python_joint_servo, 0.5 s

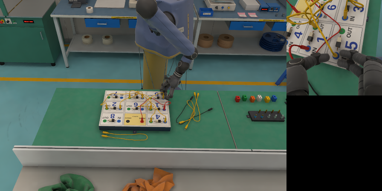R joints -30 134 7 136 -73 2 9, 448 -583 66, -15 -48 -87, -81 56 -17, 22, tips 0 -24 159, 15 23 160, -15 19 159. Torso joints 554. Base. Camera 1166 -1551 1194, -50 53 -68, 71 70 2
arm.servo_j([-0.523, 2.347, 0.121, 2.367, -1.266, 0.027, 0.154])
arm.gripper.move(0.022)
arm.move_thumb(0.000, -0.024, 0.159)
arm.move_index(0.015, 0.023, 0.160)
arm.move_middle(-0.015, 0.019, 0.159)
torso.move(0.554)
base.move(0.000, 0.000, 0.000)

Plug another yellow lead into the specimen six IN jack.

arm.servo_j([-0.446, 2.381, 0.148, 2.383, -1.293, 0.118, 0.178])
arm.move_index(0.015, 0.022, 0.160)
arm.move_middle(-0.015, 0.022, 0.160)
